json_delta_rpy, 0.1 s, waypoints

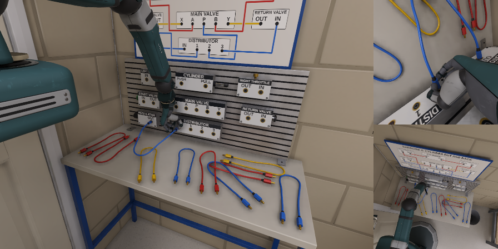R 687 36 67, 46 -53 -71, -12 76 -64, 0, tips 19 36 105, 19 57 108, 7 45 62. Camera -61 -391 466, 82 42 -39, 47 -88 2

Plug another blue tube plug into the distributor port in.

{"arm": {"position": {"x": 12.9, "y": 0.9, "z": 2.0}, "rotation": {"roll": 0.4, "pitch": -0.1, "yaw": -0.7}, "thumb": {"thumb_x": 2.0, "thumb_y": 17.9, "thumb_z": -9.9}, "index": {"index_x": 3.9, "index_y": -19.0, "index_z": -14.0}, "middle": {"middle_x": 0.0, "middle_y": 0.0, "middle_z": 1.0}}}
